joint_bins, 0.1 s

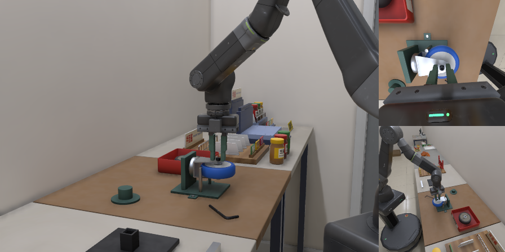R joints -24 42 85 0 53 -112, 551 147 107, 0 0 -100, -69 -73 0, 19. Torso joints 505. Base. Camera -367 689 375, 88 -43 -17, -44 -90 -1

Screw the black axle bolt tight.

128 128 128 128 128 128 12 128 128 128 128
